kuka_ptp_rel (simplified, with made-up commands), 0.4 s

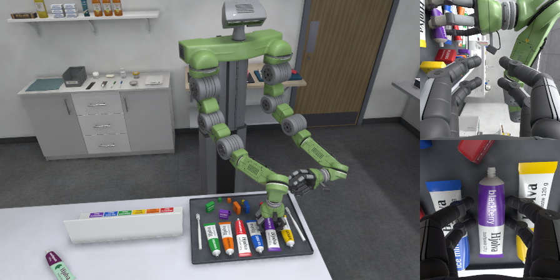R joints -7 18 42 39 49 -130 -14, 582 -130 23, -8 3 -100, 37 93 0, 45, tips 18 -30 146, 18 30 146, -18 31 147, -18 -30 147. L joints 8 1 57 19 132 -125 121, 522 12 146, -4 -100 0, 0 0 100, 24, tips 18 20 146, 18 -20 146, -18 -20 147, -18 20 146. Torso joints 790. Base. Camera 1247 -691 1005, -77 34 -55, 41 91 -1

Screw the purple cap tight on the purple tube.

R: PTP_REL {A1 0.57, A2 -4.69, A3 11.66, A4 -2.23, A5 5.13, A6 -7.87, A7 13.70}
R: GRIP(45.3)
R: SET_ring({ring_x 0.0, ring_y -1.2, ring_z 0.0})
L: PTP_REL {A1 0.00, A2 -0.20, A3 0.18, A4 0.10, A5 0.01, A6 0.00, A7 0.04}
